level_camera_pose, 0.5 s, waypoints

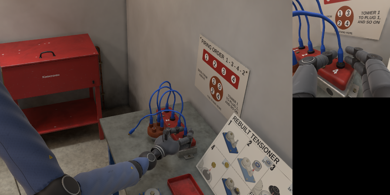R 180 888 1099, 65 5 76, 76 -1 -65, 19, tips 0 -22 177, 15 20 178, -15 20 178. Base. Camera 1865, 0 54 84, 100 -1 0
R545722525565505576576499435019t500500500i500500500m500500500 B500500500

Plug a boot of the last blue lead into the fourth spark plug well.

R546721525564518575576500435011i500491500m500496500
